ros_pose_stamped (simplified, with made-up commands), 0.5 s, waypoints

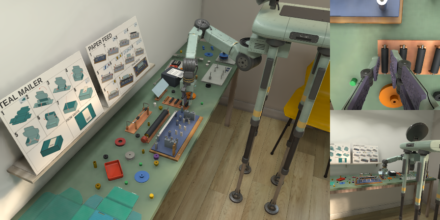R 496 243 815, 0 0 -100, 100 0 0, 20. Base. Camera 16 1574 1826, 34 -72 -61, -91 -42 0
pose: {position: {x: 0.4961, y: 0.2431, z: 0.8145}, orientation: {x: -0.708, y: -0.706, z: -0.001, w: 0.001}}
gripper: {position: 0.0200}
base: {forward: 0.0000, left: 0.0000, turn_left: 0.000}

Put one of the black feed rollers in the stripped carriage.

pose: {position: {x: 0.4966, y: 0.2427, z: 0.8115}, orientation: {x: -0.708, y: -0.706, z: -0.002, w: 0.001}}
gripper: {position: 0.0090}
